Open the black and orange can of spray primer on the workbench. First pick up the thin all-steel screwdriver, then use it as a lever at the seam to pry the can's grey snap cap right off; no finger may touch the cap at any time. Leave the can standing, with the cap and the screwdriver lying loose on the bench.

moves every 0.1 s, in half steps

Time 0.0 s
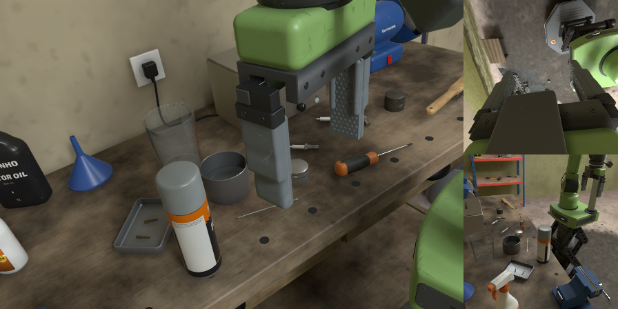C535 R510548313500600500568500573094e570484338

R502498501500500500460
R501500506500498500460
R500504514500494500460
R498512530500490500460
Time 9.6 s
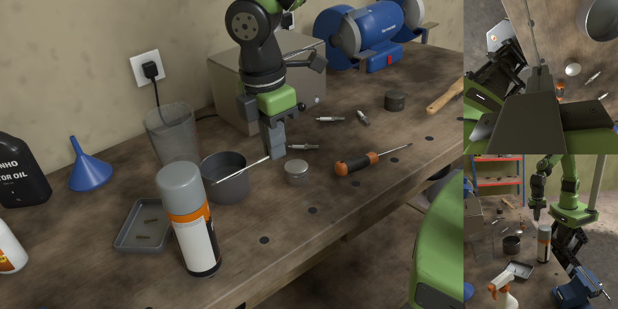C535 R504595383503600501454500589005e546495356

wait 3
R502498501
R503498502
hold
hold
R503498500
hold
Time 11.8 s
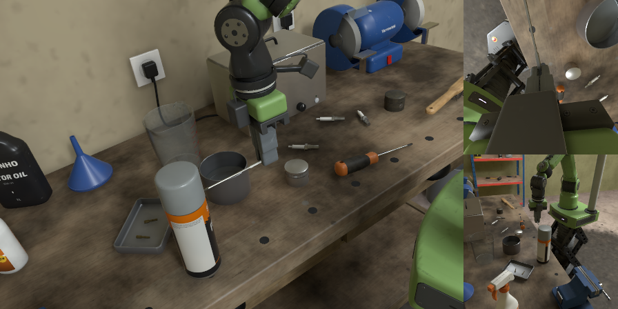C535 R500596381504600501454501589006e543497356

R500502500e493504493
R500502500
R500502497
R501502498
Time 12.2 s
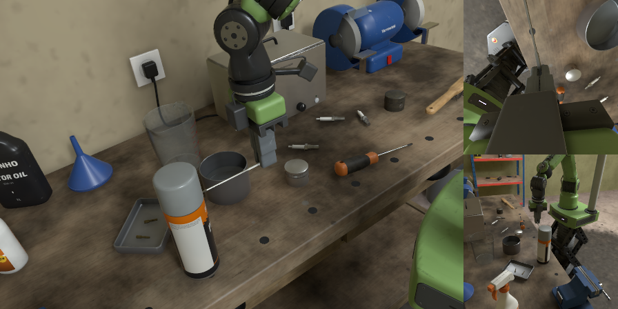C535 R499596381503600501454500589006e542497355

R501502498500500500500
hold
hold
R503498500
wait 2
R502506501498500506500
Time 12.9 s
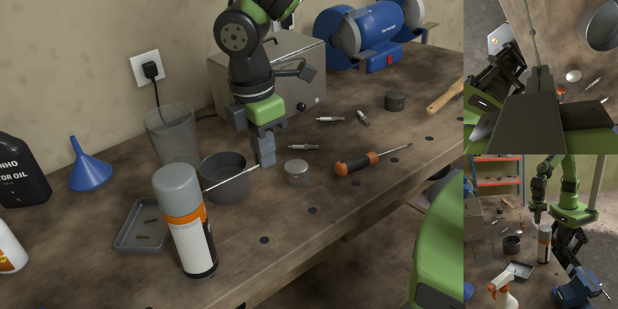C535 R499597381503600501454500589006e542497355

R500516500494500513500
R500520500491500516500
R500518497491500516500
R498518496491500516500
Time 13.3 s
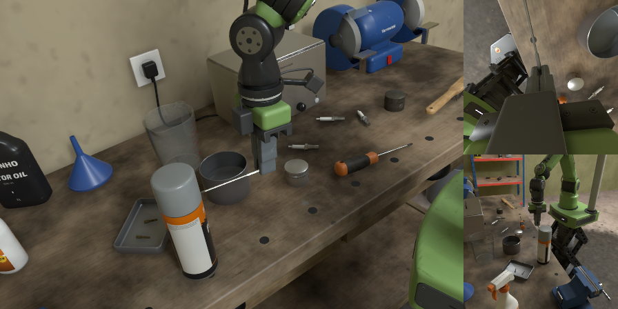C535 R498601380492600496454500589006e543497359

R498518496491500516500
R497518498491500516500
R497516498491500516500
R500510497495500511500
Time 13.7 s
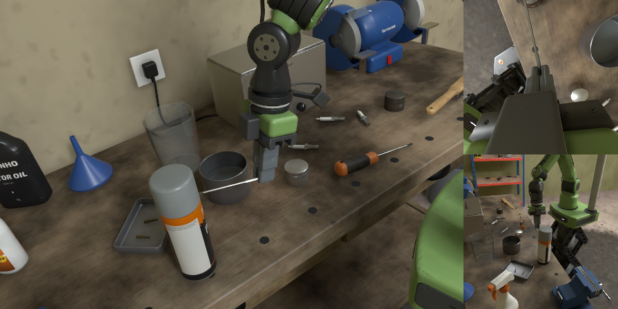C535 R497605380481598489454501589006e543498363

R500502497
hold
hold
hold
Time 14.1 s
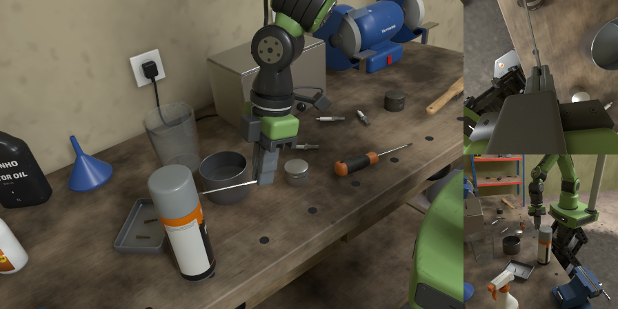C535 R497605379479597489454500589006e543499363

hold
R502494501
R500492500
R500490497
R498490496
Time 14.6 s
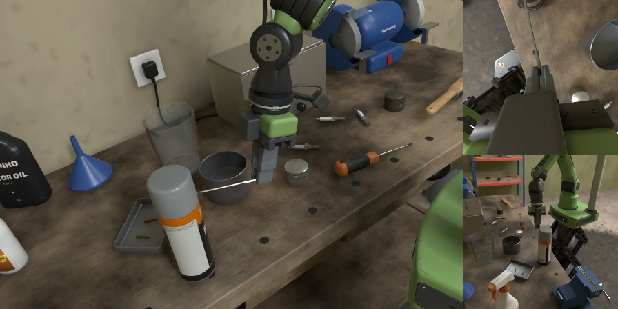C535 R496604379479597489454500589006e544498363

hold
R500496500
hold
hold
R503482500
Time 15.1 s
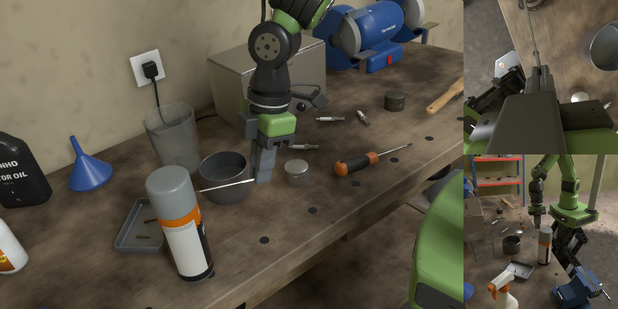C535 R496604379479597489454500589006e544498363

R501468498
R501458498
R500460497
R498468499
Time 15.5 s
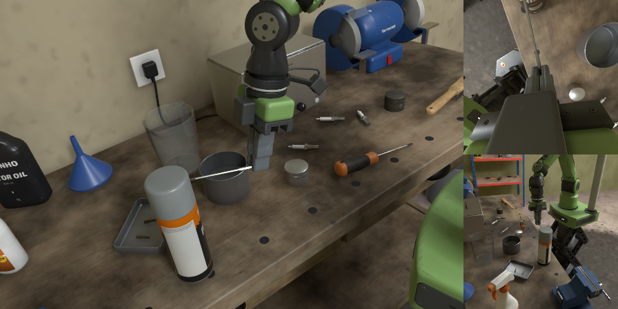C535 R495596379479597489454500589006e547495361

R498476499
hold
R503492500
hold
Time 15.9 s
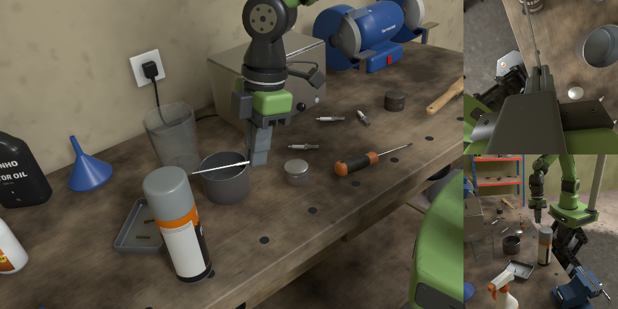C535 R495594379479597489454500589006e549494361

hold
R506508502
R511520505500504500500
R514542512502514494500
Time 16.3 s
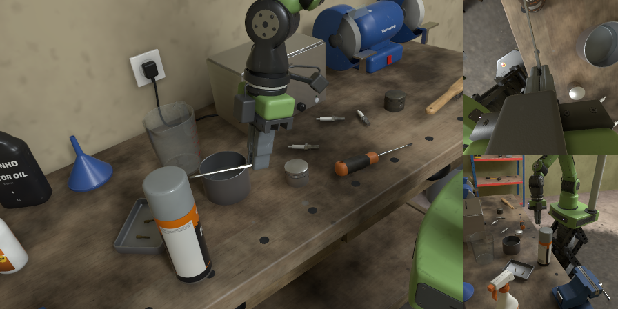C535 R496597379479597489456501590006e548495361

R515560518504526488500
R507578517505542479500
R503586517507554473500
R500590514507554473500
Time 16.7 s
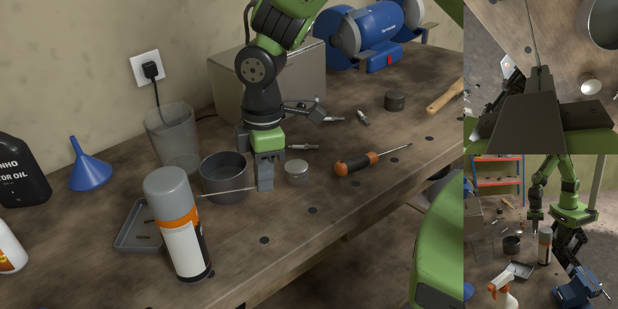C535 R497614383493600497486502599006e537503363

R499592512506546477500
R500586507503530485500
R502574504503516492500
R503554502
